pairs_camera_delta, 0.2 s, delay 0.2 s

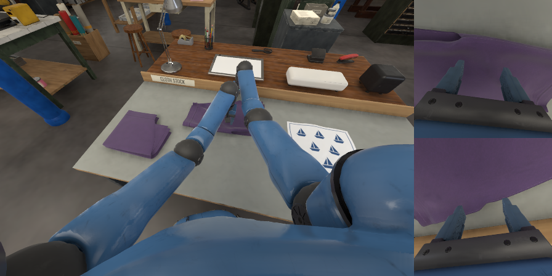R 196 -253 890, 5 40 92, -98 -18 13, 71. L 99 -98 780, 3 46 89, -98 -18 12, 69. Base. Head -11 55. Camera 1461, 0 -57 -82

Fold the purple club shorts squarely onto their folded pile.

R: position x=+1 y=+3 z=+7 | L: position x=+0 y=+3 z=+7 | base forward=+0 left=+0 turn_left=+0.0
